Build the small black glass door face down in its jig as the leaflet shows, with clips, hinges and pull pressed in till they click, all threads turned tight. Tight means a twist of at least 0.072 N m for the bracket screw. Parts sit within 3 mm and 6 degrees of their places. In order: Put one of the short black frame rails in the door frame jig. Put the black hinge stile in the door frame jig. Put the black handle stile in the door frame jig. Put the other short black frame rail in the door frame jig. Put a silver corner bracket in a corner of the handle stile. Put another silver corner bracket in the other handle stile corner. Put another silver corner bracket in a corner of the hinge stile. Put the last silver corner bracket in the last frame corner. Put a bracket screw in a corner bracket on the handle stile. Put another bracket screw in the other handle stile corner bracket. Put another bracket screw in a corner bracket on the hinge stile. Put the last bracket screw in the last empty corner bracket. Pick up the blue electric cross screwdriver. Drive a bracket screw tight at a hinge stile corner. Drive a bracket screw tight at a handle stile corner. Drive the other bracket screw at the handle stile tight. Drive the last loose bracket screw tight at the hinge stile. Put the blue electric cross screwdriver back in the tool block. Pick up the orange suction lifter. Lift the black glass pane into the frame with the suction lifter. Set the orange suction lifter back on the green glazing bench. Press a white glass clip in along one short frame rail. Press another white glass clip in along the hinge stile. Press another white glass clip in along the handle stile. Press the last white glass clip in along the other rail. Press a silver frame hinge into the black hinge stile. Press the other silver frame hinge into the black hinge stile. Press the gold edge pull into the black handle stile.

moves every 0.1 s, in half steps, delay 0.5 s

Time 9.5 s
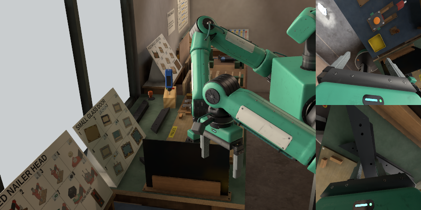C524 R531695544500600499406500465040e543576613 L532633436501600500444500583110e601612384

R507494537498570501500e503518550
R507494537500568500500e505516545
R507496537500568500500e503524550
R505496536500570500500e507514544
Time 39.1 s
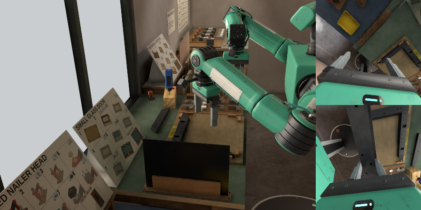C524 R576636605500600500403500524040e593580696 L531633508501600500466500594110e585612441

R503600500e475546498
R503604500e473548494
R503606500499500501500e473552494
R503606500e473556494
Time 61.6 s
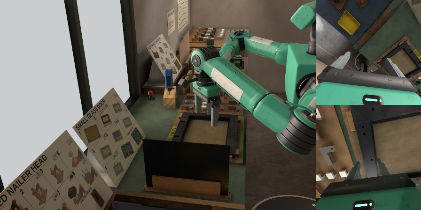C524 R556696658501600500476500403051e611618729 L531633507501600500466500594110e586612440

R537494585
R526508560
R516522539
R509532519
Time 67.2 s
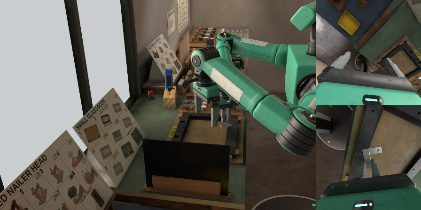C524 R568690602500600501402500481017e576614688 L531633507501600500466500594110e586612440

R501524459498520501500
R501530480498512501500
R500530494498506501500
R501520502
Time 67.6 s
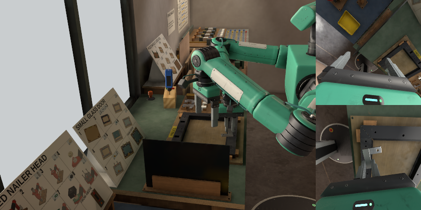C524 R567690580501600501400501508017e570614670 L531633507501600500466500594110e586612440

R504506502500502500500
R504500502
hold
hold
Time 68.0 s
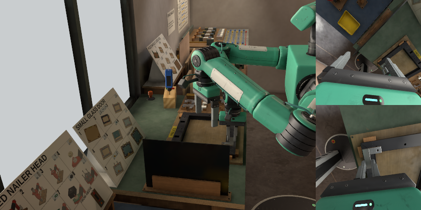C524 R567695569500600500403500523017e568618659 L531633507501600500466500594110e586612440

hold
hold
R503498503
hold
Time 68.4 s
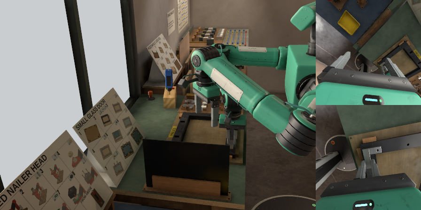C524 R567697569500600500403500524017e568619659 L531633507501600500466500594110e586612440

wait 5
R501500502
R501504502
R501508502
R501510502
R501510502
R501510502
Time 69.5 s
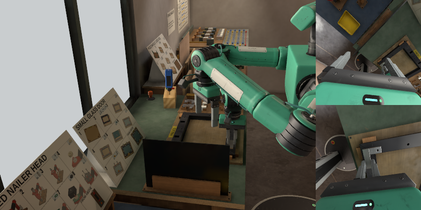C524 R567697569500600500403500524017e568619659 L531633507501600500466500594110e586612440

R501510502
R501510502
R503510500
R503506500
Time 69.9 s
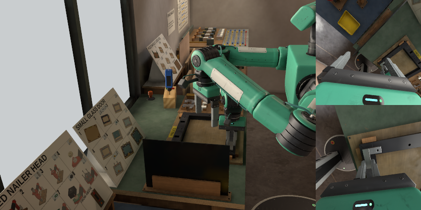C524 R567700569500600500403500524017e567621659 L531633507501600500466500594110e586612440

hold
R501498502
hold
hold
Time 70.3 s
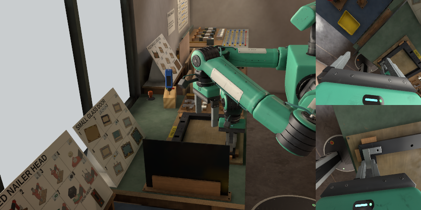C524 R567702569500600500403500524017e567622659 L531633507501600500466500594110e586612440

hold
hold
hold
R503498500500500500517
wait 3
R503492503
R502474506500504500500
R504456510500508500500
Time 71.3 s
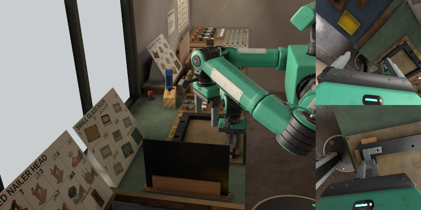C524 R567702569500600500403500524020e567622659 L531633507501600500466500594110e586612440

R507452523498514501500
R510460542498520501500
R514468567500528500500
R520474589500534500500
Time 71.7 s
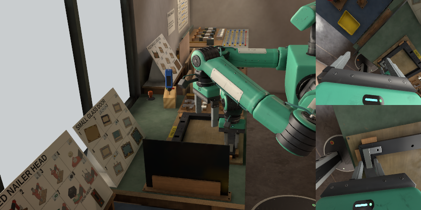C524 R567700570500600500403500525034e567621659 L531633507501600500466500594110e586612440

R523484608500540500500
R525490619500544500500
R526492624502546499500e552484614
R526492624502546499500
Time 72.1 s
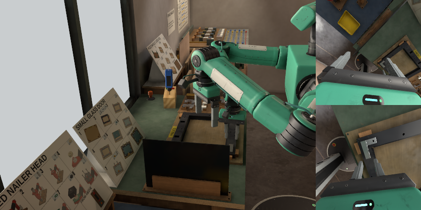C524 R569692578500600500408500539034e570615668 L531633507501600500466500594110e586612440

R525494622500544500500
R526494624500544500500
R526494624500546500500e595498611
R526494624502546499500e603498601
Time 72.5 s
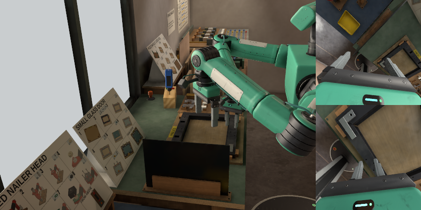C524 R574689601500600499424500565034e579612692 L531633507501600500466500594110e586612440

R525494622502544499500e612500594
R525492622502544499500
R526494624500546500500
R526494624500546500500
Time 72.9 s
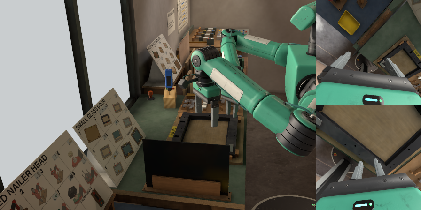C524 R578688624500600499446501584034e591612710 L531633507501600500466500594110e586612440

R526494624502544499500e638516557
R524496615502542499500
R519504598503538500500
R515514577503530500500
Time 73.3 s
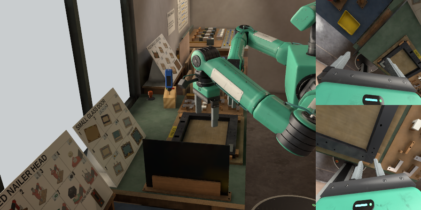C524 R584687652500600499480501598034e623613735 L531633507501600500466500594110e586613440

R509524553502522499500
R507530529500516500500
R502534511
R501532504500504500500
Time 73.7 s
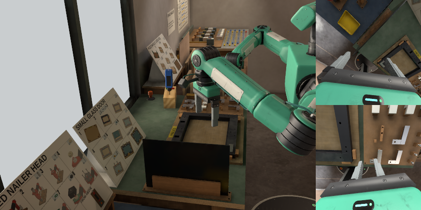C524 R589687676500600499511501599034e650618745 L532633508501600500466500594110e586613440

R503518500
R502504499
hold
hold
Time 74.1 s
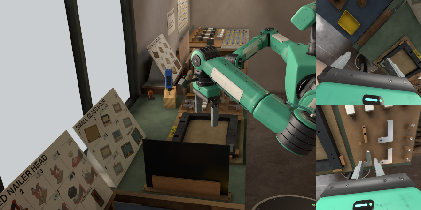C524 R590693683500600499523501597034e657622746 L531633508501600500466500594110e586613440

hold
hold
R502500499
hold
hold
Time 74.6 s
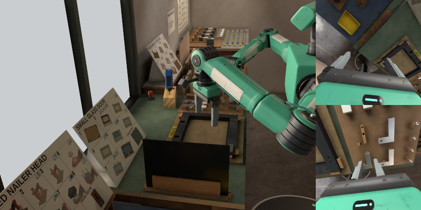C524 R590695683500600499523501597034e657622746 L531633508501600500466500594110e586613440

R502498499
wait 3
R504514499
R504528499502500499500
R503532497
R502528499e485498498
R502524499e487500498
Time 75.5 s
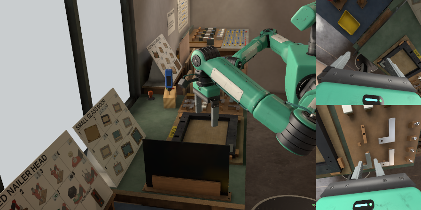C524 R590695683500600499523501597034e656622746 L531633508501600500466500594110e586613440

R503520500
R503512500
hold
hold
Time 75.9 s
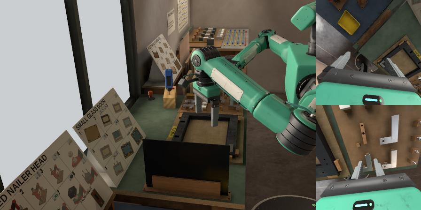C524 R591701683501600500523500597034e655623746 L531633508501600500466500594110e586613440

R502498499500500500466
hold
hold
hold
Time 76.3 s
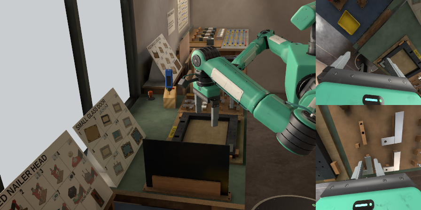C524 R591705683501600500523500597034e654624746 L531633508501600500466500594110e586612440

hold
hold
R502480499
R500460494
